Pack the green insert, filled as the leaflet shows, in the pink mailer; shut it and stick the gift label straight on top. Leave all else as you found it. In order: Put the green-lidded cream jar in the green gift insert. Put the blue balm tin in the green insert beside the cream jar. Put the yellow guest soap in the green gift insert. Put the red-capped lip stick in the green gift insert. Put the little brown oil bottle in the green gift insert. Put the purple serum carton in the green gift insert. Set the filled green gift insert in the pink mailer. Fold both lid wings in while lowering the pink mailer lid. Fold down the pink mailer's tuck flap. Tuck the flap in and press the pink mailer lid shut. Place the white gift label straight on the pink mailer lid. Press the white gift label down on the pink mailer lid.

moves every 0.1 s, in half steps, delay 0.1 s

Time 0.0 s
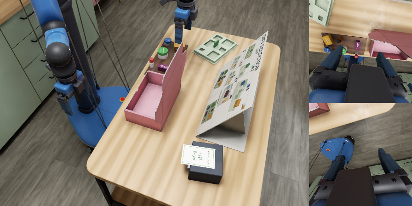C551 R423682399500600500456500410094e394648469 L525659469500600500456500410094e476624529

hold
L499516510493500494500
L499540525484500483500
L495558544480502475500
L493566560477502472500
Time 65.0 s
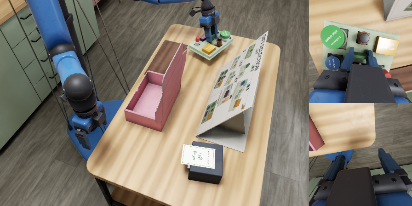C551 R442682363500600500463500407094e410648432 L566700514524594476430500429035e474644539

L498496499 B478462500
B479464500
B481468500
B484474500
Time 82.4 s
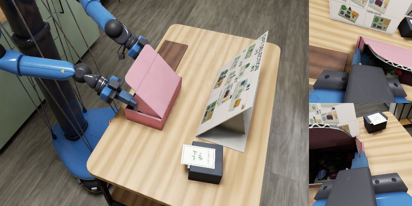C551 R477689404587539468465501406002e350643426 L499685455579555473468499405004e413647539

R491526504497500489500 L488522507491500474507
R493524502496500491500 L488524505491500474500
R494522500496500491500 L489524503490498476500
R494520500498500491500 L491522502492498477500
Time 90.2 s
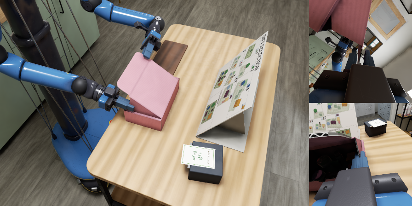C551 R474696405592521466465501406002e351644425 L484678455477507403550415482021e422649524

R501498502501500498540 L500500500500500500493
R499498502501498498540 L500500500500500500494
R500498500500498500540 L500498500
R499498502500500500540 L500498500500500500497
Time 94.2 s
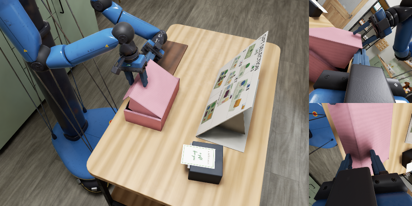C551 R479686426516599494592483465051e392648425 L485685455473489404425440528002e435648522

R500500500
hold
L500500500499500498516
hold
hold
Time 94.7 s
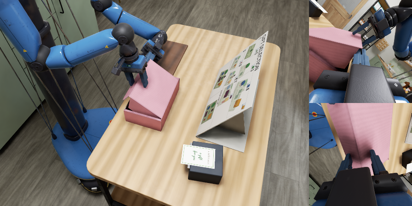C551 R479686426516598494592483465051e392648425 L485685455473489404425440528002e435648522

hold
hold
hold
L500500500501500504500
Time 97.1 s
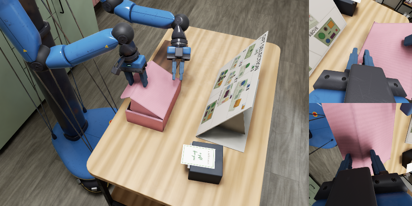C551 R479685426516599494592483465051e392648425 L518689432494568427401502511018e449644512

L527542443536530471500
L522556454531528478500
L510554474520516487500
L495544494510506495500
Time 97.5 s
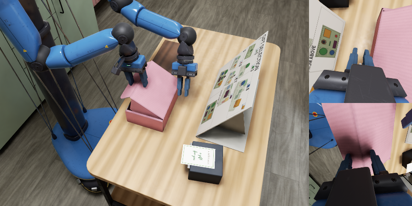C551 R479685426516599494592483465051e392648425 L524699420495584446407516534018e461635498

L479526508
R502502501 L469508514
R507506498 L466502515
R514508496 L470502510
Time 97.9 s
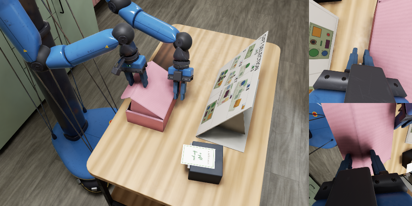C551 R479686426516599494592483465051e392648425 L519704422496586449408517535017e459636497

R520510495 L477504506
R520510495
R513506498
hold
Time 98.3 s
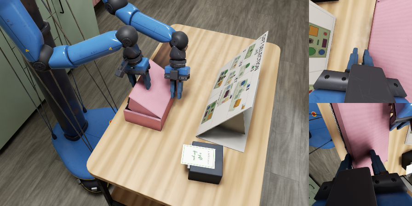C551 R482688425515599494592484465051e395648425 L517704423497586448408517535017e455639500

hold
R504502501
R502508501498500491500
R498514501496502486500
R495518503493502481500
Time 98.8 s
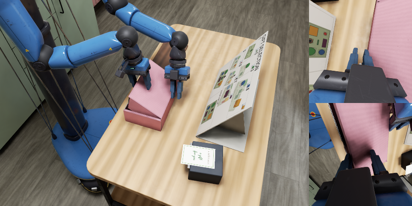C551 R482688425517598494592482465051e394648425 L517704423496586448408517535017e455639500

R494522505492502479500
R495522503492500479500
R496520501493500481500
R498516501494500484500
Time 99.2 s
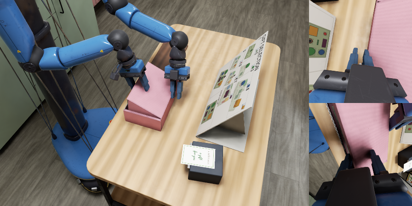C551 R480693426530595488588468466051e384649425 L517704423496586448408517535017e455639500

R499512502497500489500
R500506500498500493500
hold
hold
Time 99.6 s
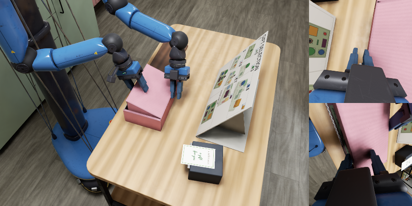C551 R479695426538592486585460467051e379649424 L516704423496586448408517535017e455639500

hold
R493504502502500501533 L498504499
R484510506501502502500 L503504497
R479512506 L505504497
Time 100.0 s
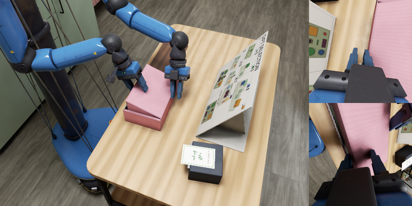C551 R479695427538592486585460467053e378649424 L517704423496586448408516535018e456639500

R479512506 L507498498
R486508504 L505498497
R493506504
R493512502 L502498499
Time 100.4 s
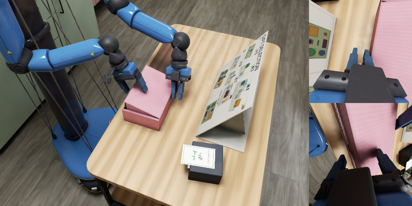C551 R475698428537592486585460466084e375649424 L518704422495586449408516535018e457638499

R491520504 L502494499
R491526504 L502488501
R491528504 L500484500
R491526502 L498480501
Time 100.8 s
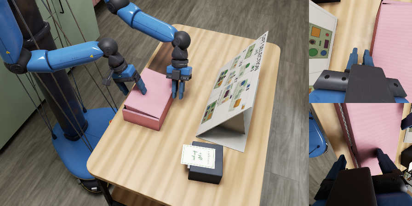C551 R474702428537592485585460466085e373649423 L518703422495586449408516535018e457638499

R493524502 L498476501
R496520501 L500478500
R498514501 L501484498
L501490498
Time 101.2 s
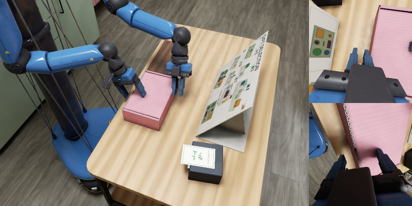C551 R473706429537592485585460466085e373649423 L518698422495586449408516535018e456638499

hold
hold
hold
R493480502501498502469 L500492500
R492454500 L500482500
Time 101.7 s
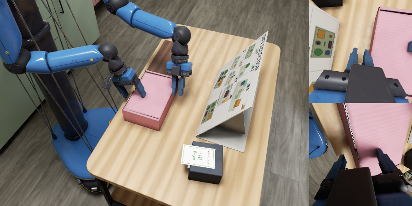C551 R473706429537592485585460466085e373649423 L518697422495586449408516535018e456638499

R506434479501496496500 L499474502
R522430454499494489500 L499470504
R535450431499490481500 L496468507502500501500
R544476413500486477500 L495468511504498501500
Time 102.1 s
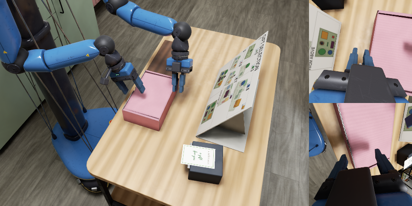C551 R474694424540591487585458469069e371649424 L518692422496586449408516535018e456639500

R549492402498486477500 L491474522508498502500
R550498400497488474500 L488486534513496504500
R551500402499488475500 L486494542515496504500
R551500404499488475500 L485496544515496504500
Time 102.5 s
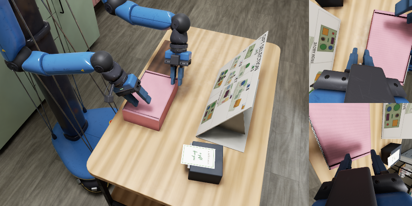C551 R485691404557582492579443478054e374649426 L516687427495589454407513534018e454640501

R549500404499490475500 L485498544516494503500
R549504404499492475500 L483498543516496503500
R549504402497492474500 L484500539513496504500
R549504402497492474500 L487500536513496504500
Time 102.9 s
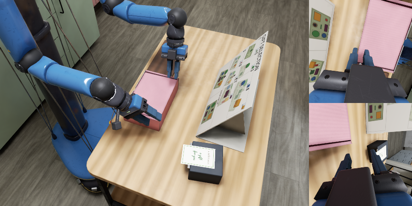C551 R496691383572570498569429484054e384649423 L513686437495593464405507532018e451642504

R549508404497492474500 L489498532512496503500
R547510410499492475500 L490498526510498503500
R545512430499494481500 L491500522508498502500
R541514454498498487500 L493500517506498502500
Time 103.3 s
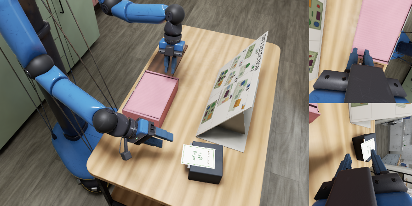C551 R506693362584555503554417489054e397647411 L510686444493596472404502530018e449643505

R523510478 L497500510
L499498504502500501500
R499500502500500500500
hold
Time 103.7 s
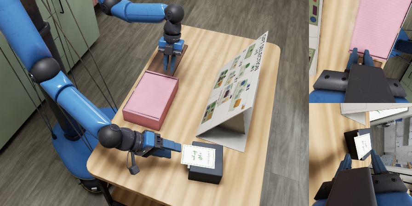C551 R512695355587549503549414491054e403644405 L509686447493597475404500529018e449643506

hold
hold
hold
R501500502 L500500500
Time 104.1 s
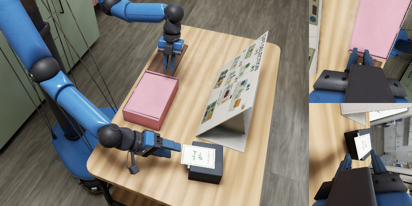C551 R512695355587549503549414491054e403644405 L509686447493597475404500529018e449643506

R503502503
hold
hold
hold
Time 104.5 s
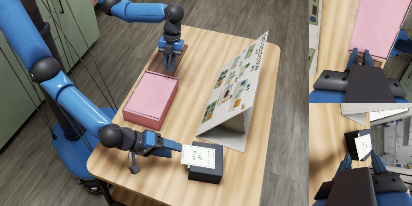C551 R512695356587549503549414491054e404644405 L509686447493597475404500529018e449643506

R515502498 L500500500500500500495
R529506500
R531510501
R527512502
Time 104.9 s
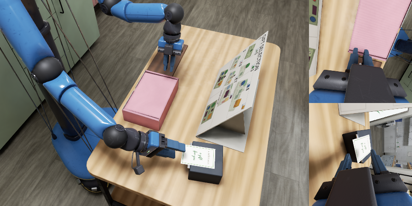C551 R516696355587549503549414491054e406643403 L509686447493597475404500529013e449643506

R525512501
R521510500
R510508501
hold
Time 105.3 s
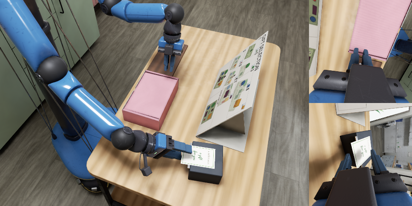C551 R521699355587549503549414491054e412640400 L509686447493597475404500529013e449643506

hold
R500498500
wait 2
R500500500500500500460
R500500500500500500460
R500498500500500500460
hold
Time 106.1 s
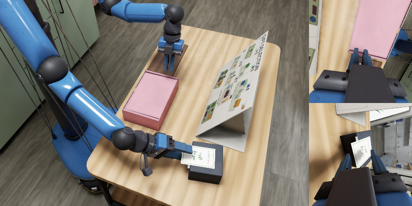C551 R522699355587549503549414491054e412640400 L509686447493597475404500529013e449643506

hold
R498500501500500500460
hold
hold
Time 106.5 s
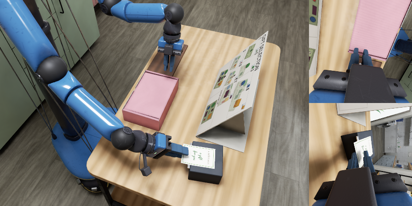C551 R521699356587550503550414490014e412640400 L509686447493597475404500529013e449643506

hold
hold
R492498500
R480486498
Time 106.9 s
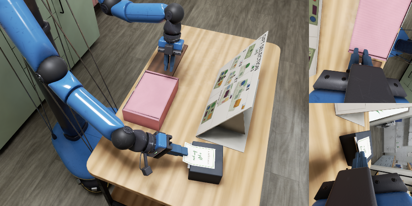C551 R521698356587549503549413491000e412640400 L509686447493597475404500529013e449643506

R474464497
R482438497
R491420504
R492414512
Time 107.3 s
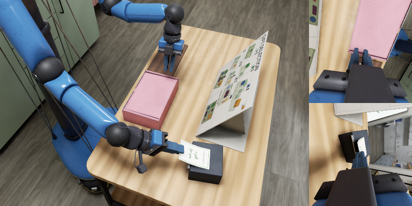C551 R517690355587549503549414491000e407643403 L509686446493597475404500529013e449643506

R487428536500502500500
R474458569500504500500
R464484594500506500500
R460496603500508500500
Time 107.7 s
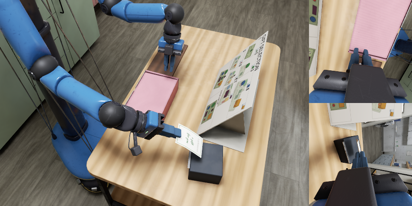C551 R514676363587550501550414490000e399646411 L509686446493597475404500529013e449643506

R460500603500508500500
R460504603502506501500
R460506601502506501500
R460504601500506500500
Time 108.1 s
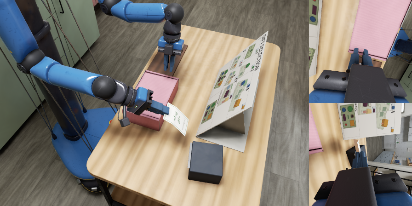C551 R505675386586551496550414487000e383649424 L509686447493597475404500529013e449643506

R460504601500506500500
R460504601500506500500
R460504601502508501500
R460506601502508501500
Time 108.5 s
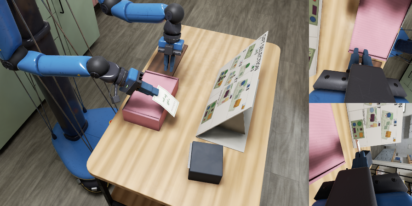C551 R496676408586551491549415484000e367648427 L509686447493597475404500529013e449643506

R467510586501506498500
R475518566501504498500
R484520541
R493510517
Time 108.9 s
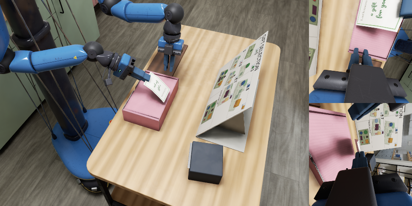C551 R489679427585550487548414482000e360647421 L509686447493597475404500529013e449643506

R499502504
hold
hold
R496518501 L490508478504500499500
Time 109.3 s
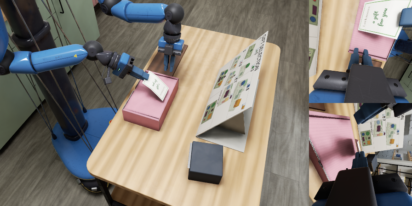C551 R488680429585551487548414481000e360646420 L509686447493597475404500529013e449643506

R491536504 L482520455509500496500
R484542504 L478524441510500495500
R482538505 L475526436511500497500
R481536507 L475526436511500497500
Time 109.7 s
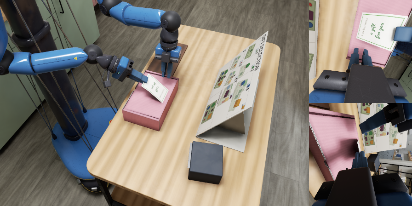C551 R486686430585551487548414481000e359646419 L506689439495598480404500529013e449642501

R481534507 L476526439511500497500
R483532508 L476526439512500495500
R486528506 L477524443509500496500
R491518504 L485524460507500498500
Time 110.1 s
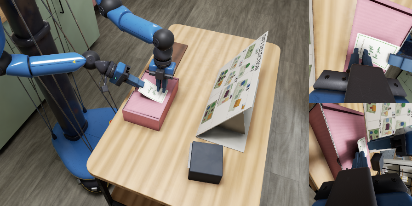C551 R482694431585551487548414481000e357646418 L501696425497599490404500529013e450638491

L492524479
L496522493
L500518500
hold
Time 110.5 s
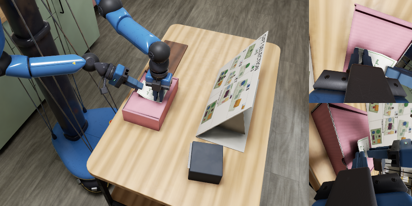C551 R481696432585551487548414481000e357646417 L498701419498600493404500529013e451635486

L499510502
hold
hold
R500500500499500502514 L499510502500500500500
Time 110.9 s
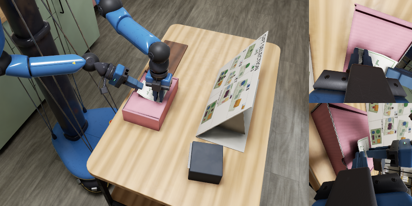C551 R481696432585550487548414481000e357646417 L498701419498600493404500529014e451635486

hold
hold
R500498500500500500500
hold
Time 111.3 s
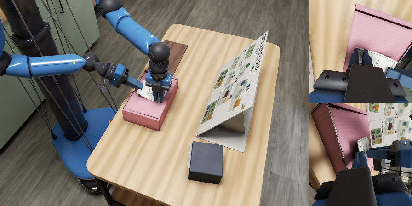C551 R481696432585551487548414481000e357646418 L498701419498600493404500529013e451635486

R500500500
R491498504
R474496509
R460498515
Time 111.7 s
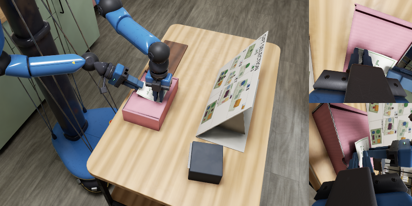C551 R480696432585551487548414481014e356645417 L498701419498600493404500529013e451635486

R453506518
R453518518 L499504502
R460530515 L499494502
R474538509 L483488508
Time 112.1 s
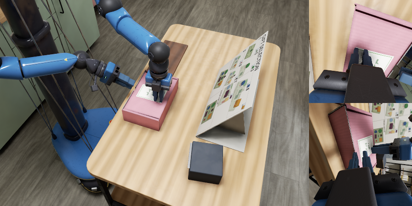C551 R470697436585551487548414481014e352643410 L498701419499600493404501529013e451635486

R491544504 L455488518
R506538500 L445500524
R514520496 L464512517
R514506494 L483518508
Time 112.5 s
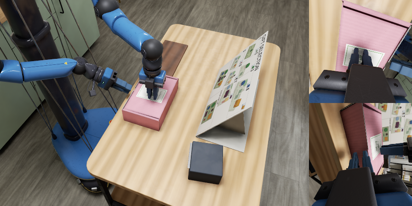C551 R468706437585551487548414481014e354644409 L491700421498600493404500529013e445639491

L496518501
R504502499 L501514498
hold
L500508500
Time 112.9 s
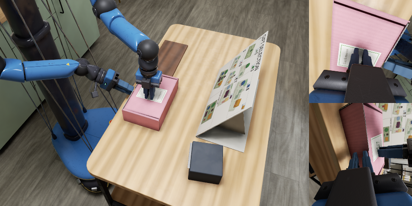C551 R469707437585551487548414481014e355644411 L489701423499600493404501528013e444640492

L500496500
R501500498 L484490506
L458488517
L450498521
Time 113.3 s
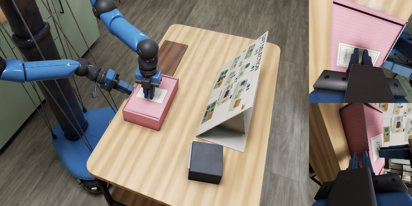C551 R470707436585551487548414481014e354644411 L488701423498600493404500529013e443641493

L467510513
L486516504
L496516501
L500514500
